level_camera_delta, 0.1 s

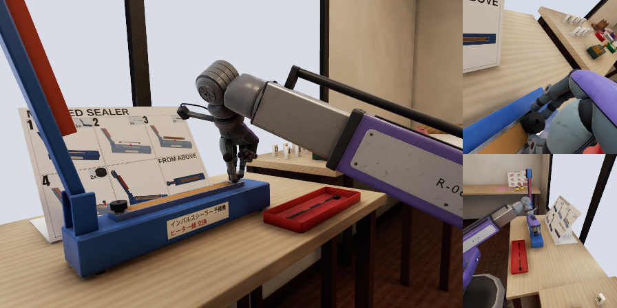R 2 141 680, 0 100 1, 35 -1 94, 27, tips 9 27 121, 25 69 123, 6 68 122, -8 29 67, -17 31 58. Base. Camera 236, 0 13 99, 100 4 0

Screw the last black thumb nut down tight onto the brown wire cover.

R500475500501498501516t505490501i499510500m500510501r499501505l499501508 B500500500
